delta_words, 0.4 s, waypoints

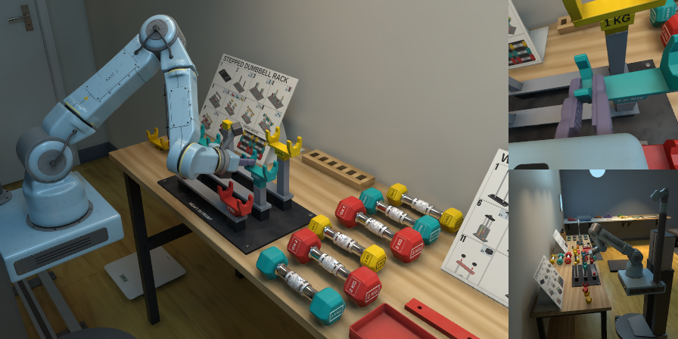R -25 581 1128, 74 35 57, 61 0 -79, 11. Base. Camera 745, -1 47 88, 100 2 0

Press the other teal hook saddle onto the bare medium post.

R down 12 tipaway 0 close 11 B500499500
